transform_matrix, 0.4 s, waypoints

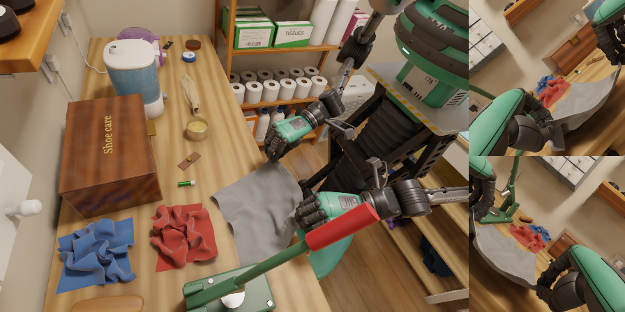R 374 1 91, 41 10 -91, 88 23 42, 0, tips 16 34 124, 22 47 125, 8 46 125, -12 47 122, -28 49 109. L 368 186 90, 41 -11 -91, -87 24 -42, 0, tips 16 -43 122, 20 -57 125, 4 -54 124, -13 -52 122, -28 -54 109. Base. Camera 647 362 614, -24 -58 -78, -96 27 10
right matrix: -0.249 0.876 0.412 0.374 0.968 0.229 0.098 0.001 -0.009 0.423 -0.906 0.091; gripper: 0.000; thumb: 0.016 0.034 0.124; index: 0.022 0.047 0.125; middle: 0.008 0.046 0.125; ring: -0.012 0.047 0.122; little: -0.028 0.049 0.109
left matrix: -0.268 -0.873 0.408 0.368 -0.963 0.244 -0.110 0.186 -0.004 -0.422 -0.906 0.090; gripper: 0.000; thumb: 0.016 -0.043 0.122; index: 0.020 -0.057 0.125; middle: 0.004 -0.054 0.124; ring: -0.013 -0.052 0.122; little: -0.028 -0.054 0.109
base: 0.000 0.000 0.000

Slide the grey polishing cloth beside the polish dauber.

right matrix: -0.254 0.928 0.272 0.389 0.967 0.245 0.066 -0.034 -0.005 0.280 -0.960 0.151; thumb: 0.019 0.060 0.113; index: 0.019 0.032 0.117; middle: 0.005 0.039 0.121
left matrix: -0.265 -0.925 0.271 0.384 -0.964 0.255 -0.071 0.153 -0.003 -0.280 -0.960 0.151; thumb: 0.017 -0.050 0.120; index: 0.020 -0.049 0.122; middle: 0.005 -0.054 0.124
